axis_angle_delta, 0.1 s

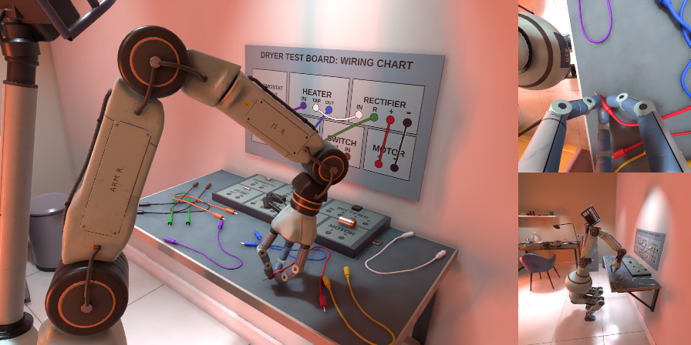R 297 -148 31, -28 21 -94, 74 -57 -34, 9, tips 0 -13 145, 11 6 146, -11 5 146. Base. Camera -222 -545 505, 71 61 -36, 66 -76 1

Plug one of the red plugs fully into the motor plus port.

position: 1.2 0.0 3.3; rotation: -0.68 -0.13 -0.72 8.7; gripper: 0.0; thumb: 0.0 0.5 -0.2; index: -1.0 -0.5 -0.5; middle: 1.1 -0.3 -0.5
base: 0.0 0.0 0.0
